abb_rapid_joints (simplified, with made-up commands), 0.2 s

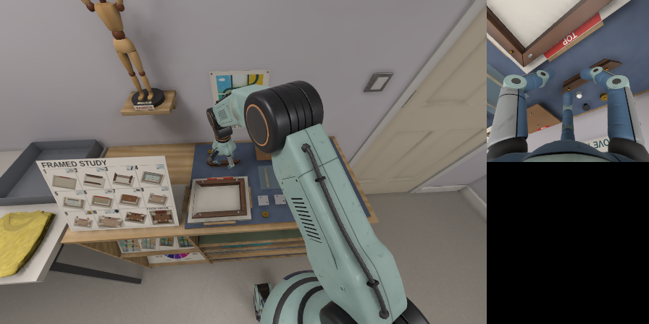R joints -24 48 78 -2 50 0, 539 246 93, -2 0 -100, 90 44 -2, 46, tips 0 -31 147, 26 15 147, -27 15 147. Torso joints 312. Base. Camera 44 205 737, 60 -4 -80, -7 -100 0
MoveAbsJ [-24.1,47.6,78.4,-2.5,50.4,-0.4], v10, fine, tool0;
g_MoveTo 45.6;
Set_thumb [0.0,-31.2,146.7];
Set_index [26.5,15.3,146.8];
Set_middle [-26.5,15.2,146.7];
Set_torso [312.1];
Set_base [0.0,0.0,0.0];

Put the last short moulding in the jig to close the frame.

MoveAbsJ [-24.0,54.3,65.0,-2.2,56.6,17.3], v300, fine, tool0;
g_MoveTo 45.4;
Set_thumb [0.0,-31.3,146.7];
Set_index [26.4,15.3,146.7];
Set_middle [-26.3,15.0,147.1];
Set_base [-0.1,0.0,0.0];
